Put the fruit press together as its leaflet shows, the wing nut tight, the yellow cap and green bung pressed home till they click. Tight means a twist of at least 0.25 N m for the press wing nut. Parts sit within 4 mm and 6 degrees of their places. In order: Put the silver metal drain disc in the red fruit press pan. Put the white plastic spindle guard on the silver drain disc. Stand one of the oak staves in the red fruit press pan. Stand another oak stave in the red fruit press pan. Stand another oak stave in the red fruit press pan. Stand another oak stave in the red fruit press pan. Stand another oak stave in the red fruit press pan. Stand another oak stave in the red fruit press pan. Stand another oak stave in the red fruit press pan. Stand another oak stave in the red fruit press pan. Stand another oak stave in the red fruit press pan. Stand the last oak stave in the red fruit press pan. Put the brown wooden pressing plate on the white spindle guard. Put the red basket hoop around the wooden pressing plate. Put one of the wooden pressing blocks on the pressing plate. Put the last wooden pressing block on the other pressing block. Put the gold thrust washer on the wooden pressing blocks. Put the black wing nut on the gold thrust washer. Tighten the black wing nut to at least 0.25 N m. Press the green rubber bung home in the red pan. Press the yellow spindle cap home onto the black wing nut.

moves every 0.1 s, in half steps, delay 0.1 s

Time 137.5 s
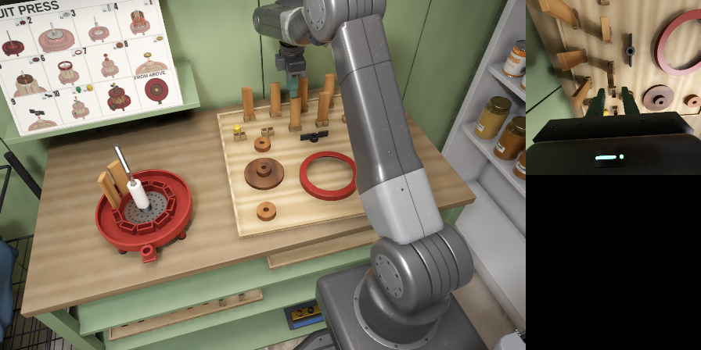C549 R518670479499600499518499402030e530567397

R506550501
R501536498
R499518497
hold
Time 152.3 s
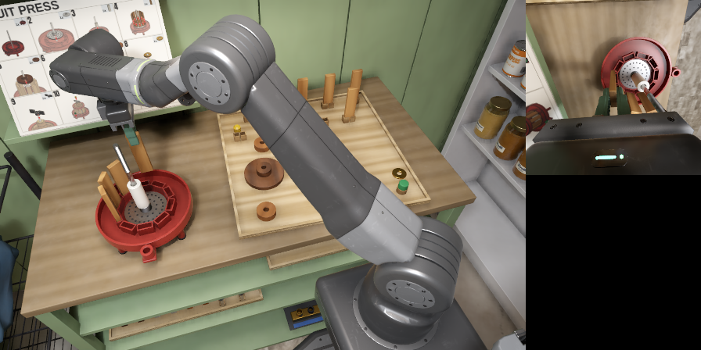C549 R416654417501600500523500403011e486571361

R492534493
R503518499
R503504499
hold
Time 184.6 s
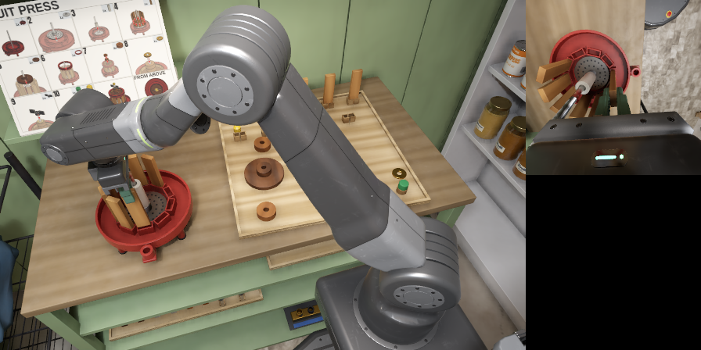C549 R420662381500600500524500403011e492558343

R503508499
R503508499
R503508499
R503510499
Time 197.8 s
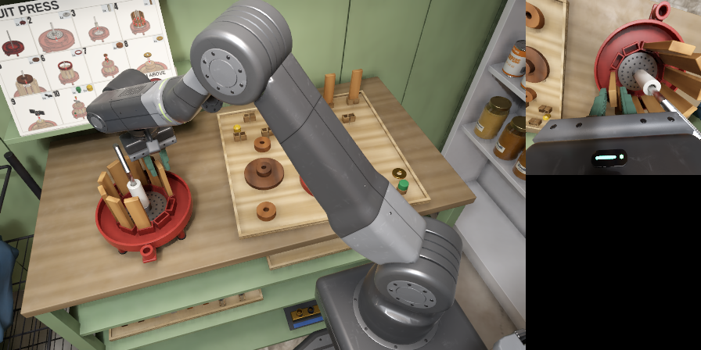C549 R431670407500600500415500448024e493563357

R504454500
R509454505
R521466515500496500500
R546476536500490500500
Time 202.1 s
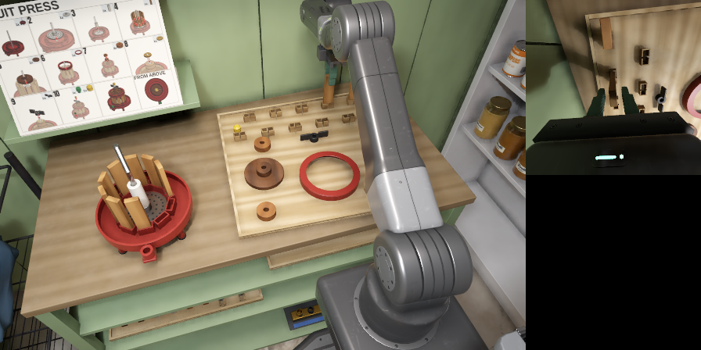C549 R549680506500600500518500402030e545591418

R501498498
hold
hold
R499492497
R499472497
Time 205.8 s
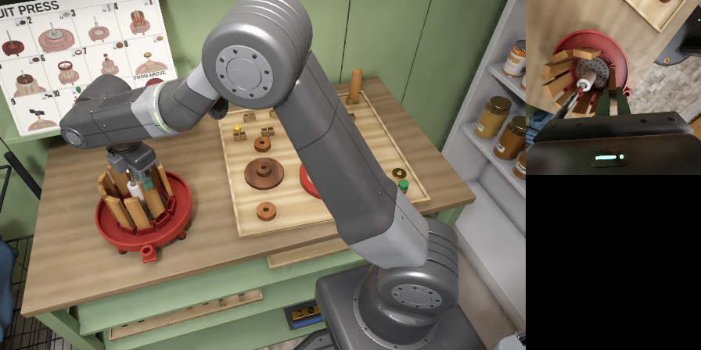C549 R429660386501600500576499435011e498555345

hold
hold
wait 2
R504498500
R506498501
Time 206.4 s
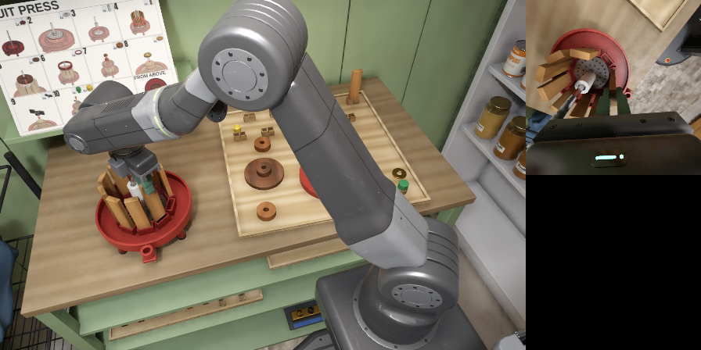C549 R429662386501600500576500435011e497555345

hold
hold
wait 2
R501502498
R501506498
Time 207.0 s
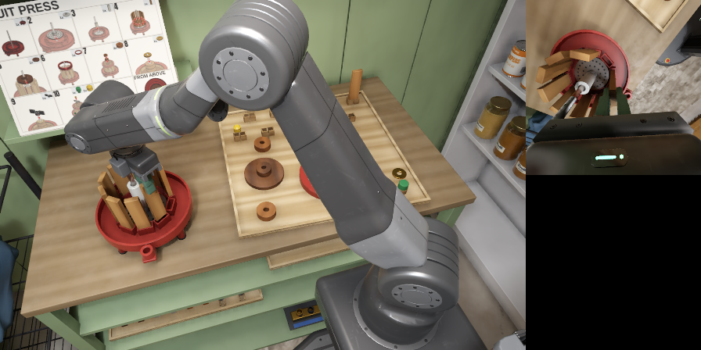C549 R429662386500600500576500435011e497555345

R501508498
R503510499
R503510499
R503510499
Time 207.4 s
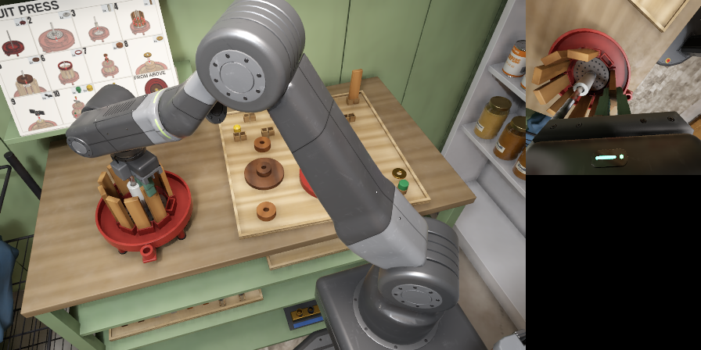C549 R429664386501600500576499435011e496556345

R503510499
R503510499
R501510498
R501508498
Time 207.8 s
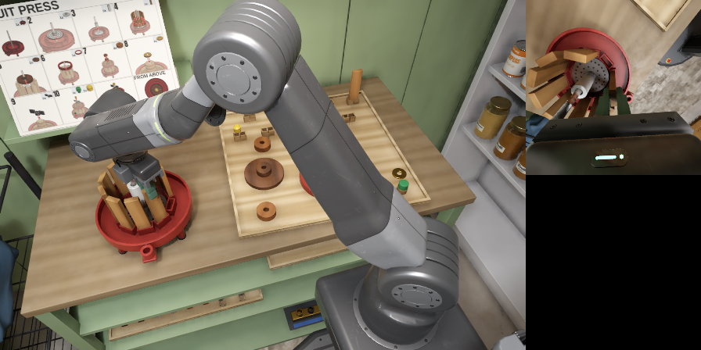C549 R429667386501600500576499435011e495557346

R503508499
R503510499
R503508499
hold
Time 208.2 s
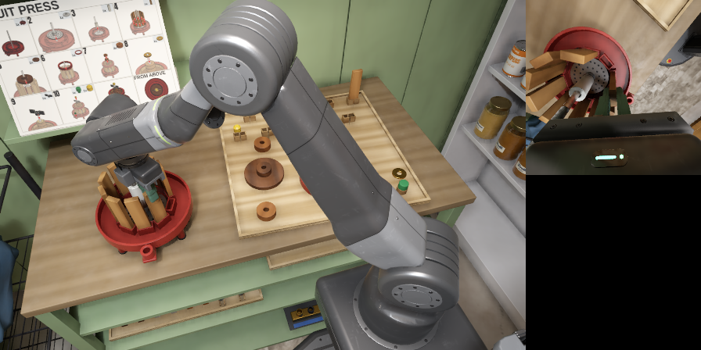C549 R429669386501600500576500435011e494558346

hold
R503500499500500500514
R503500499500500500513
hold
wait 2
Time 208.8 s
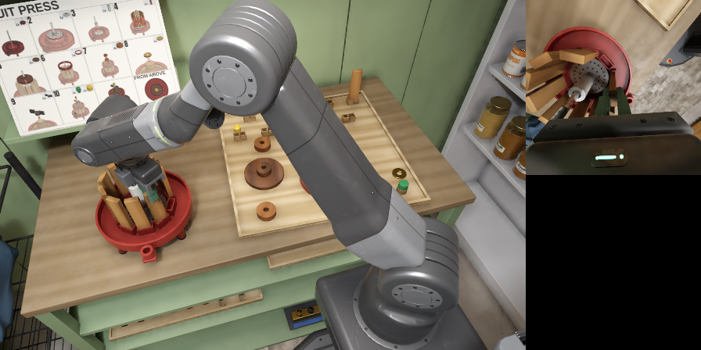C549 R429669386501600500576500435021e494558346

hold
R501488498
R501466498
R505450503
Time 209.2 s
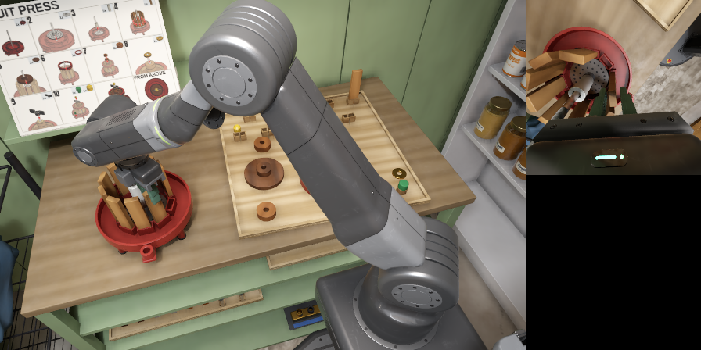C549 R429669386501600500576500435024e494558346

R512448507
R529454522500502500500
R554462546500506500500
R577474566500508500500
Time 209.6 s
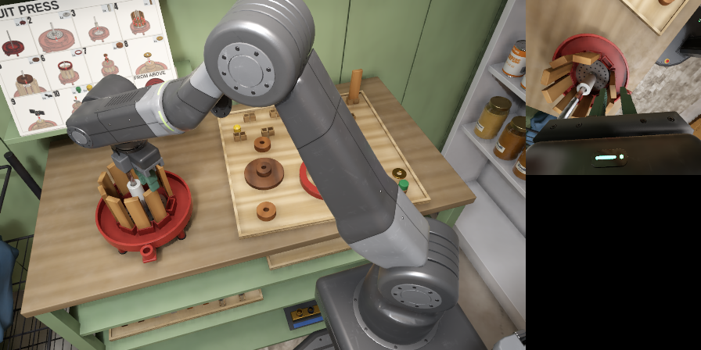C549 R432658388500600500576500435024e500553346

R588482575500510500500
R592488580500510500500
R594494581500512500500
R594496581500514500504
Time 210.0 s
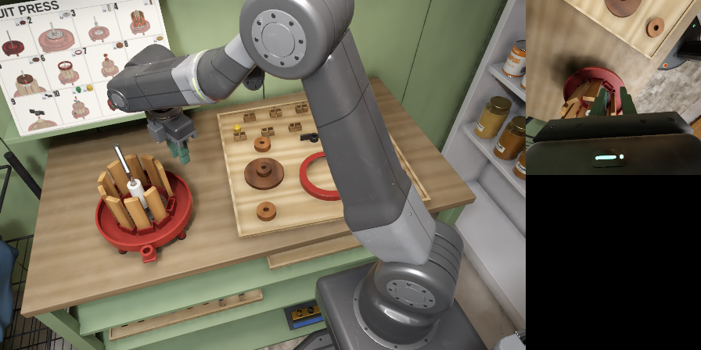C549 R450654404500600500571500430024e510549351

R594498581501514498500
R594500581503514499500
R595500579502514501500
R597502580500516500500
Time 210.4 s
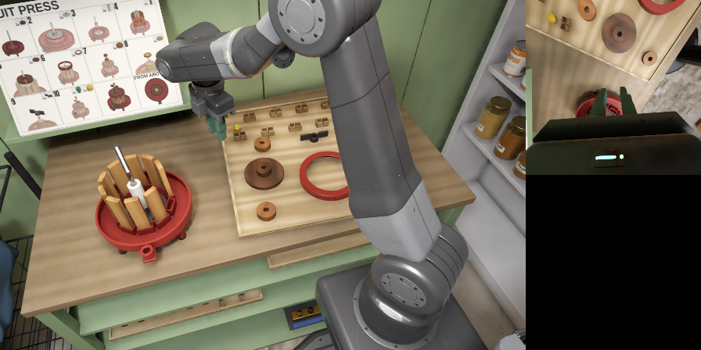C549 R470654422500600500563500422027e518548359

R594502581501516498500
R594504581501516498500
R594504581501516498500
R595506579501518498505
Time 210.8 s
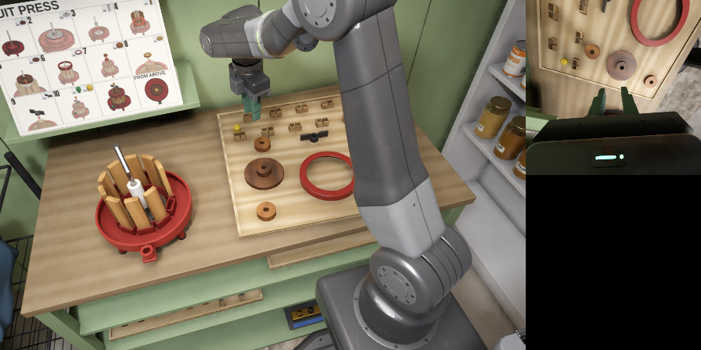C549 R491655440500600500553500415028e525549368

R592506580502518501500
R592506580502516501500
R593506578501514498500
R593508578501516498497
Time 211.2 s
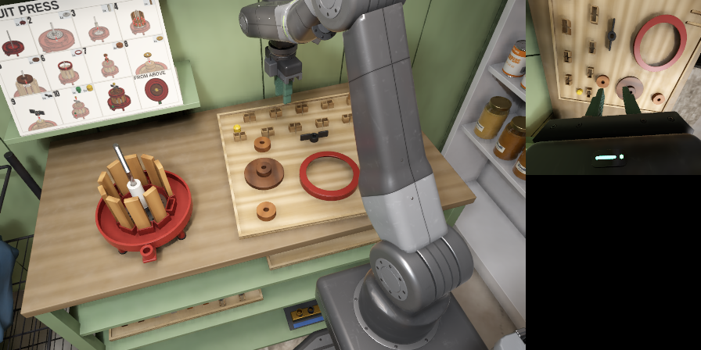C549 R512657459499600500542500409033e531553380

R592510580500516500500
R594510581500514500500
R592512580501514498507
R592512577503514499500
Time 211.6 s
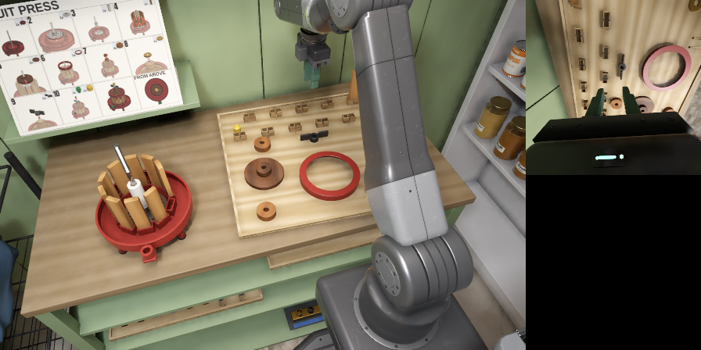C549 R532659477500600499531499405033e539561393

R592514577503512499500
R593518578501510498500
R591522579500510500500
R585526576502508501500
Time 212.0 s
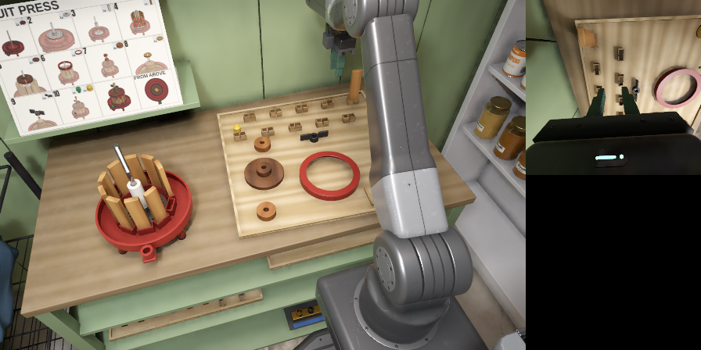C549 R553662494500600500522500402030e547573407

R579532567
R559540549501502498500
R533548526
R511548509
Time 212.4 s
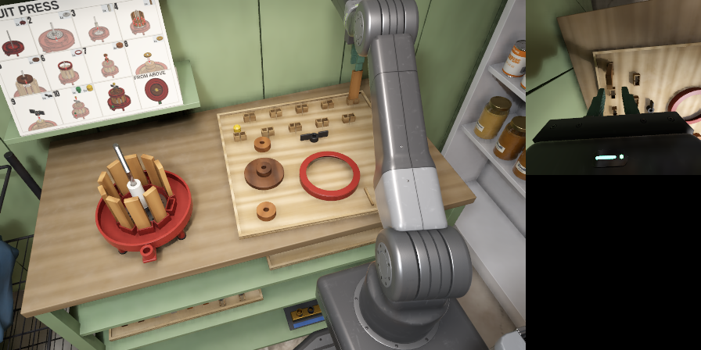C549 R570670509500600499518499402030e556591419

R502542501
R499530497
R499514497
hold
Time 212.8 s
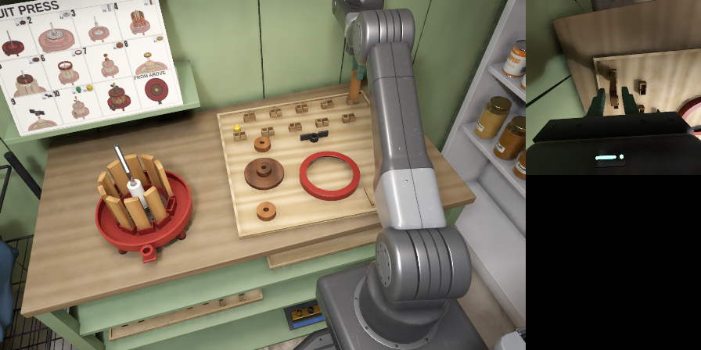C549 R572680511500600500518500402030e556597422

hold
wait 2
R497498498
R495496497
R496498495
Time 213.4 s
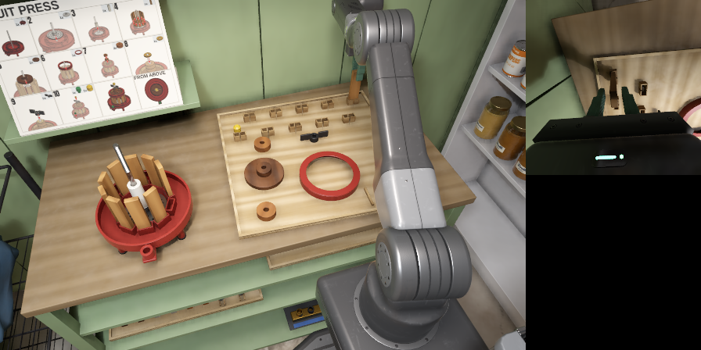C549 R571680511500600500518500402030e556597422

R498498496
hold
hold
R499498497500500500470
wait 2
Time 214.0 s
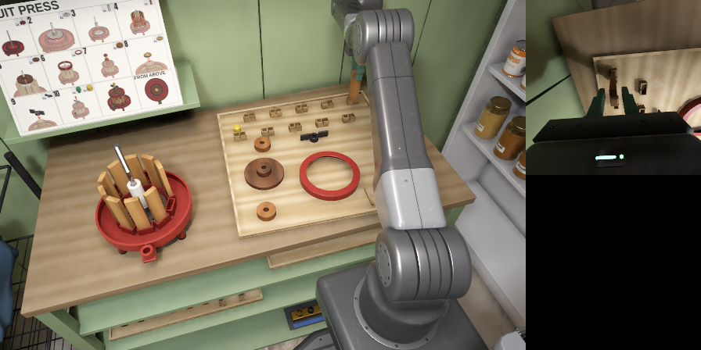C549 R571680510500600500518500402030e556597422

hold
hold
hold
R499490497
R499470497
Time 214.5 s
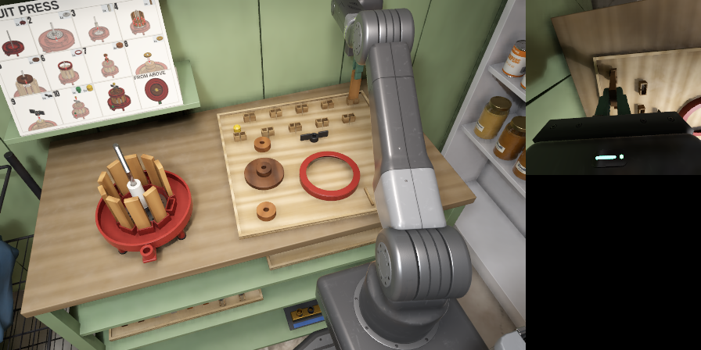C549 R571680510500600500518500402011e556597422

R496450495500502500500
R487442487500504500500
R471444474500508500500
R445450451500516500500
